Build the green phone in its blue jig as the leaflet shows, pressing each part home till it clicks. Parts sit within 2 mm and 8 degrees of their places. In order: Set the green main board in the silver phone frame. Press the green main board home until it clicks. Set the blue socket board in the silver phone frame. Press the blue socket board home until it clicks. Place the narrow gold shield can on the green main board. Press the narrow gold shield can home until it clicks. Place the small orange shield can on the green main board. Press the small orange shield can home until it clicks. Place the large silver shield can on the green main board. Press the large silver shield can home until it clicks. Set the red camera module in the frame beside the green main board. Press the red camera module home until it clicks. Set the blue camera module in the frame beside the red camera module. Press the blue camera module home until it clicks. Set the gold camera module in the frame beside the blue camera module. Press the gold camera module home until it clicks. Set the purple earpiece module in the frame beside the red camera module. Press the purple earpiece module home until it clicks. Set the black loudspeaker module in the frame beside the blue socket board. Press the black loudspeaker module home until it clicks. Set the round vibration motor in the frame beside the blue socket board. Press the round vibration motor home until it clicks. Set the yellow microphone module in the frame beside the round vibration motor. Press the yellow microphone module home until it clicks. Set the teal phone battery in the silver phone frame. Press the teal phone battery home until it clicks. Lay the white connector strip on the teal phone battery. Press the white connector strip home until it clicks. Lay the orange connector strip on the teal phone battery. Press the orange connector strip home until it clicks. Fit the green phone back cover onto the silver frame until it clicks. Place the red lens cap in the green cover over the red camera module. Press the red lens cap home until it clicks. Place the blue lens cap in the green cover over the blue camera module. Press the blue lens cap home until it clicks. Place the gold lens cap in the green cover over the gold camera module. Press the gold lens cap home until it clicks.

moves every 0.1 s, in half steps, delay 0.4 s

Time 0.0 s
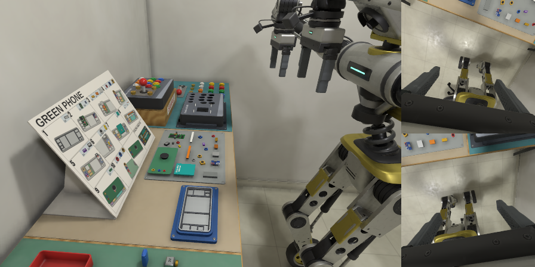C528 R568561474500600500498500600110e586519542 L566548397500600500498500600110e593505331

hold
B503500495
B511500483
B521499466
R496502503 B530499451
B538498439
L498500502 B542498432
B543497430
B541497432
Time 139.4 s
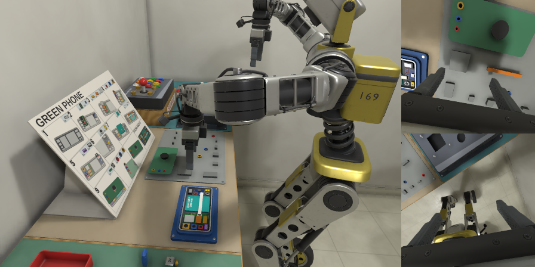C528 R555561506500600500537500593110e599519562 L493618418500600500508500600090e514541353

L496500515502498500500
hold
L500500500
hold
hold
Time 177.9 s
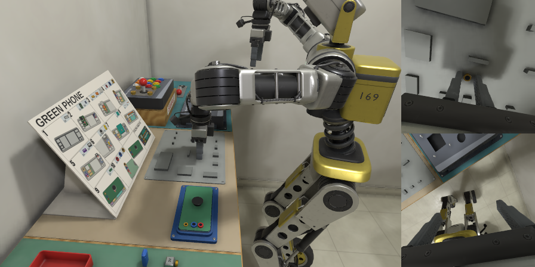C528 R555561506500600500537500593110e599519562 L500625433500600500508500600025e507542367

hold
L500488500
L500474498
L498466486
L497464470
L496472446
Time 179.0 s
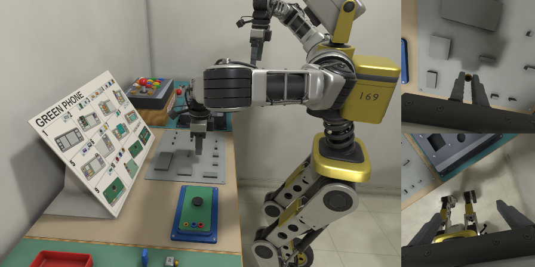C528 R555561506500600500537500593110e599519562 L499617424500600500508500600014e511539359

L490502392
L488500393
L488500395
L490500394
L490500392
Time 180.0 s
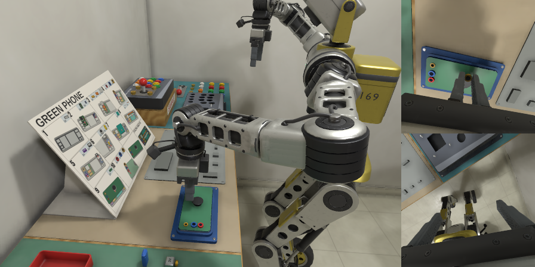C528 R555561506500600500537500593110e599519562 L493616369500600501508499600014e547550325

L497512482
L499510494
L500506500
hold
hold
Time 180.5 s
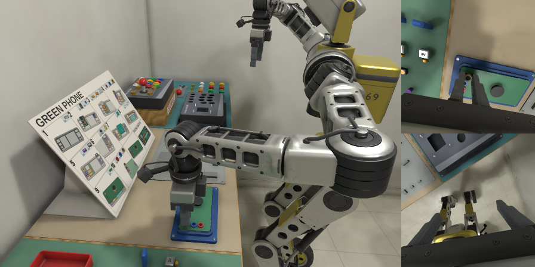C528 R555561506500600500537500593110e599519562 L492619353500600500508500600014e556554322

L500502502
L500504502
hold
L500502500500500500510
L500502500500500500506
hold
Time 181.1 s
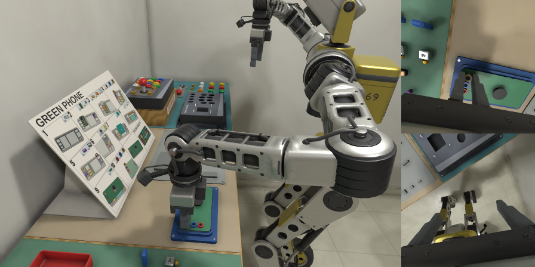C528 R555561506500600500537500593110e599519562 L492620353500600500508500600014e556554322

hold
hold
L500494500
L500490500
L498492500
hold
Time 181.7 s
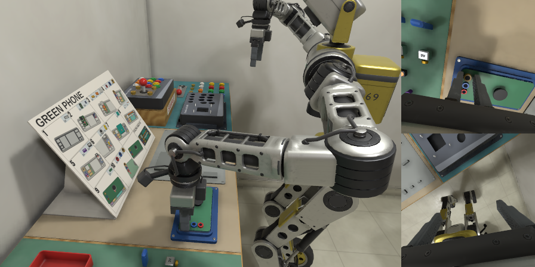C528 R555561506500600500537500593110e599519562 L492621353500600500508500600020e556554322

hold
L500500500500500500480
hold
hold
hold
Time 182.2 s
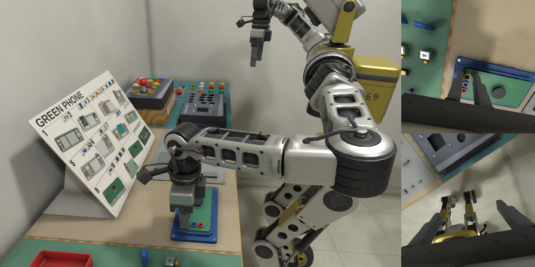C528 R555561506500600500537500593110e599519562 L491619353500600500508500600020e556554322

hold
L500504500
L500510500
L502514500
L500518500
L502522500
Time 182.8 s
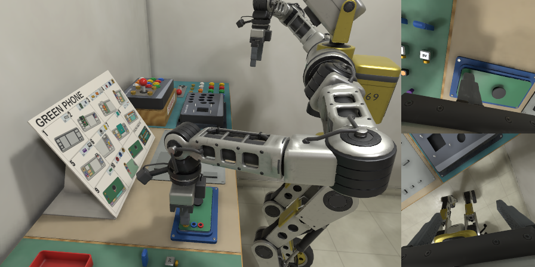C528 R555561506500600500537500593110e599519562 L491619353500600500508500600000e556554322

L502526498
hold
hold
hold
L502504498
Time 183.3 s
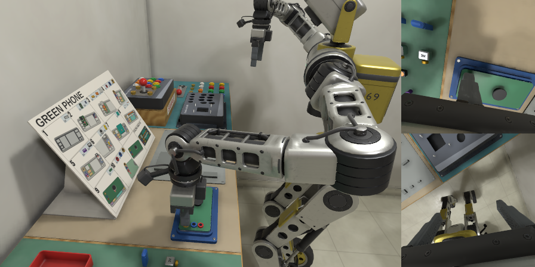C528 R555561507500600500537500593110e599519562 L491620353499600500508500600000e555553322

L502480498500500498540
L506452499500500500540
L514430500500500502540
L526422498500500500540e527514494
L536420497500500500540e528520496
L540430498500500500535
L540444498
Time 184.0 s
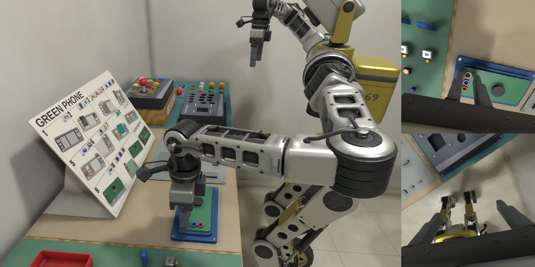C528 R555561506500600500537500593110e599519562 L492616353500600500508500600036e557554322

L530464497
L520480497
hold
hold
hold
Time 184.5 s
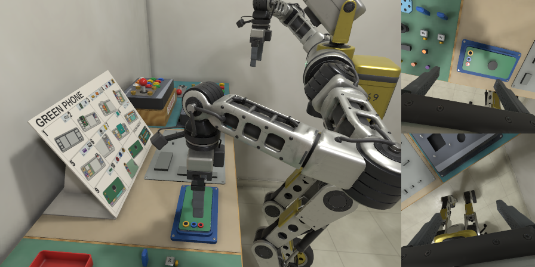C528 R555561506500600500537500593110e599519562 L501597352499600500508500600110e564558320

hold
hold
hold
hold
hold
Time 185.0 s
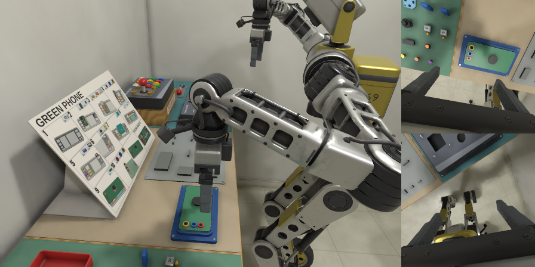C528 R555561506500600500537500593110e599519562 L503594352500600500508500600110e565558320

hold
hold
hold
hold
hold
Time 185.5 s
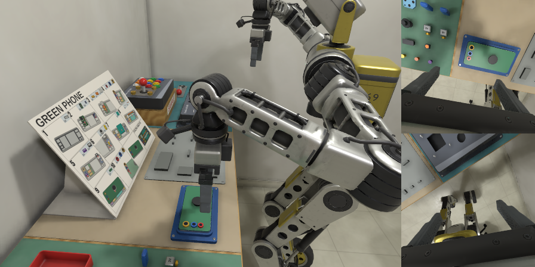C528 R555561506500600500537500593110e599519562 L503594352500600500508500600110e565558320

done
